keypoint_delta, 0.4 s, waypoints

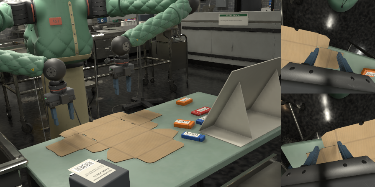R -339 435 1166, 3 100 4, 73 -5 68, 60. L -108 390 1378, -3 100 -3, 75 4 66, 60. Base. Camera 504, -2 28 96, 100 6 0

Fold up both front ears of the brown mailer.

R499522500501500500501500500 L482565486498501498501499495 B500500500
